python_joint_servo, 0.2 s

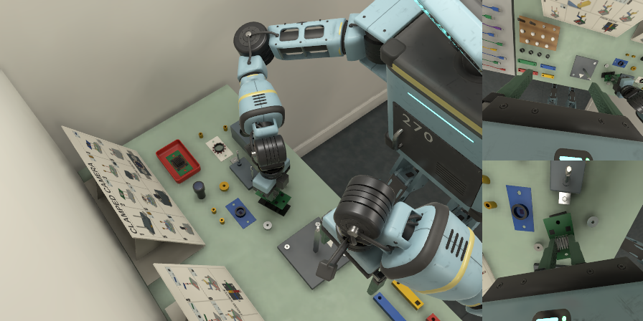R joints 89 53 -96 116 73 -78 -43, 397 -240 68, 1 0 -100, -95 -32 -1, 23. L joints 116 22 -70 84 98 -115 65, 485 116 405, 0 0 -100, 0 -100 0, 110. Torso joints 488. Base. Camera 761 294 1208, -26 -50 -83, -81 58 -9
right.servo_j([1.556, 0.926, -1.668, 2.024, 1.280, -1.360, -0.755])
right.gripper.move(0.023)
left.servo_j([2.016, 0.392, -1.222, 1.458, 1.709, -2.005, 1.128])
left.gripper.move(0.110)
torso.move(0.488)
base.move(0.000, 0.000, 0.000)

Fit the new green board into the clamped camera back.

right.servo_j([1.615, 0.994, -1.613, 2.069, 1.365, -1.429, -0.725])
right.gripper.move(0.011)
